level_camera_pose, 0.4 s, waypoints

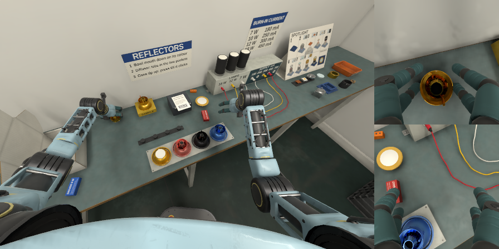R 237 535 474, 5 85 53, 100 0 -9, 112, tips 19 -66 131, 19 66 131, -19 66 131, -19 -66 131. L -425 629 519, -8 86 50, 99 0 16, 44, tips 19 31 130, 19 -29 130, -19 -34 131, -19 34 131. Base. Camera 1456, 0 82 58, 100 0 0
R559634369505585553600500491112t500500500i500500500m500500500r500500500 L394657380492586550599500516044t500500500i500500500m500500500r500500500 B500500500

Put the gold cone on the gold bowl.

Rr500499500 L394656380492586550599500516049t500502500i500496500m500504500r500496500
